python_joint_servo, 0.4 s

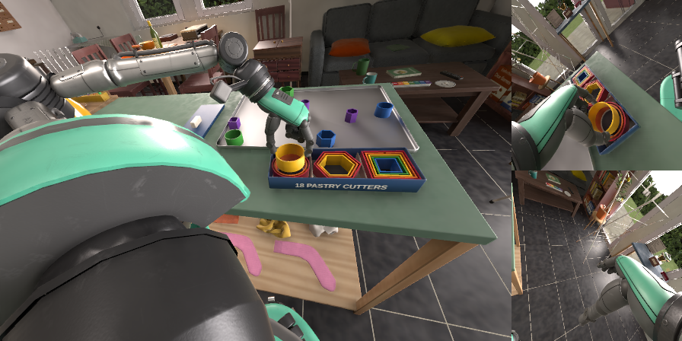R joints 132 56 -69 96 -91 108 -141, 462 -259 366, -1 0 -100, 100 0 -1, 96, tips 15 -12 123, 21 106 124, 4 106 125, -13 107 122, -28 104 102. L joints 72 119 -59 133 129 -57 -43, 333 326 78, -1 -2 -100, -62 79 -1, 42, tips 15 -9 125, 15 -85 126, 6 -45 62, -10 -43 56, -22 -42 51. Torso joints 209. Base. Head 57 40. Camera 118 71 355, 30 64 -70, 83 -54 -14
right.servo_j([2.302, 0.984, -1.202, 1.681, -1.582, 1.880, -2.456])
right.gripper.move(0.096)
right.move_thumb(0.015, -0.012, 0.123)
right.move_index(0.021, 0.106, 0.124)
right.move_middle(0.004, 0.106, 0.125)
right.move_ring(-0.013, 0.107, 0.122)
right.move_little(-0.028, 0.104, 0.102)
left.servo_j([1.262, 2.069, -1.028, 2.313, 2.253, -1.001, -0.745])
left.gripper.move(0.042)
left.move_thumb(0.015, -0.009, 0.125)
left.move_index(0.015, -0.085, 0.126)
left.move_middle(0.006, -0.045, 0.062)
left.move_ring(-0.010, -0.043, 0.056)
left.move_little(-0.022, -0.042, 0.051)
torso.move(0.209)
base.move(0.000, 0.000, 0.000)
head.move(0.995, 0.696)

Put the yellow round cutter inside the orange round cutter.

left.servo_j([1.243, 2.068, -1.076, 2.324, 2.226, -0.948, -0.770])
left.gripper.move(0.028)
left.move_middle(0.006, -0.044, 0.063)
left.move_little(-0.021, -0.041, 0.051)
head.move(0.993, 0.695)
